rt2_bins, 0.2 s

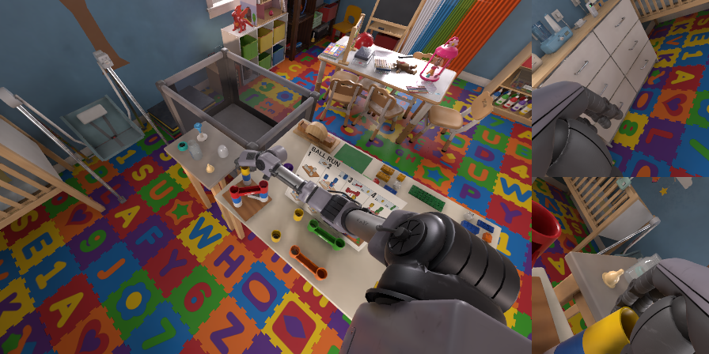R 588 -454 138, 29 -12 -95, 89 39 22, 35, tips 15 20 124, 23 71 125, 5 70 125, -12 42 55, -28 40 51. L 301 363 162, 8 0 -100, -71 -70 -6, 96, tips 15 12 123, 26 -105 124, 5 -106 125, -16 -106 122, -40 -102 103. Base. Head -56 58. Camera 199 -57 924, 30 -44 -84, -83 -56 0

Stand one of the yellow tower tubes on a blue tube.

0 128 128 129 128 128 128 197 127 116 130 129 133 130 128 133 130 128 128 128 128 128 128 128 128 128 128 128 128 0 128 128 128 128 128 128 128 128 128 128 128 128 128 128 128 128 128 128 128 128
